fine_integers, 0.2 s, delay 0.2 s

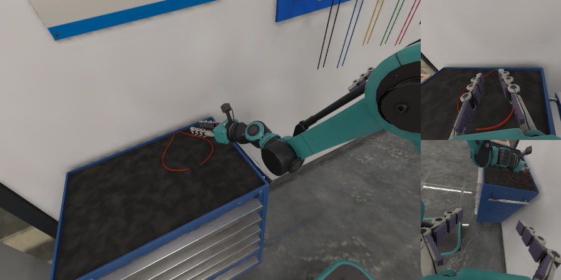R 460 -136 1168, 26 71 -65, 96 -28 8, 116. L 792 264 1074, 89 37 -26, 36 -93 -9, 36. Camera 229 459 1540, 69 -28 -67, -49 -86 -14
46005,-13648,116784,-19775,-15474,-9794,11600,79227,26362,107408,-22602,-3495,-16998,3642

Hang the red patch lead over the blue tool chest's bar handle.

45994,-13639,116827,-19763,-15477,-9804,11600,84145,23905,101719,-24714,-5858,-14065,3642
